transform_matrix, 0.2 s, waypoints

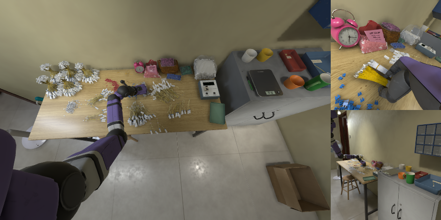R 48 553 16, -9 27 -96, 91 41 3, 10, tips 15 27 122, 15 68 123, 6 36 87, -9 31 79, -18 32 70. Base. Camera 204 56 813, 3 36 -93, 100 -8 0
matrix: -0.405 0.909 -0.093 0.048 0.869 0.415 0.269 0.553 0.283 0.028 -0.959 0.016; gripper: 0.010; thumb: 0.015 0.027 0.122; index: 0.015 0.068 0.123; middle: 0.006 0.036 0.087; ring: -0.009 0.031 0.079; little: -0.018 0.032 0.070
base: 0.000 0.000 0.000

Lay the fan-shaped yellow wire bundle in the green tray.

matrix: -0.406 0.909 -0.093 0.047 0.869 0.415 0.269 0.552 0.283 0.029 -0.959 0.011; gripper: 0.011; thumb: 0.015 0.026 0.122; ring: -0.009 0.031 0.078
